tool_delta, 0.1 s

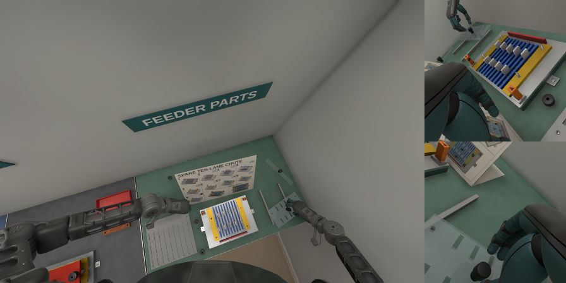R 450 921 -55, 0 100 0, -52 1 85, 34, tips 15 23 124, 24 71 125, 6 72 125, -10 40 66. L -150 852 -44, 0 100 1, -100 0 5, 18, tips 15 -24 124, 15 -70 126, 7 -44 74, -10 -40 66. Base. Head 0 69. Camera 992, 0 93 36, 100 0 0

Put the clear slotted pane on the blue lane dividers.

R503499513500500501501t500500500i500501500m500500500r500500500 L500500500500500500501t500500500i500499500m500500500r500499500 B500500500 E500499
